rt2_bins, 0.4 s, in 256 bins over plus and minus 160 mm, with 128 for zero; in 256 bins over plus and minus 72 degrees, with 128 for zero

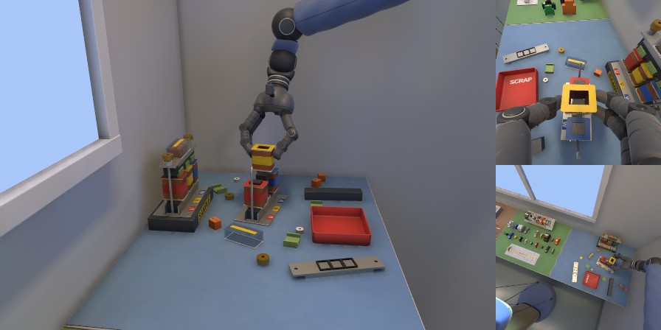R 730 -648 1012, 10 57 -82, 99 -15 1, 47, tips 0 -35 175, 15 34 177, -15 35 178. Base. Camera 562 317 1322, 20 -92 -34, -98 -21 -1

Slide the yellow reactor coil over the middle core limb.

0 130 129 124 129 129 128 201 128 128 128 128 128 128 128 128 128 128 128 128
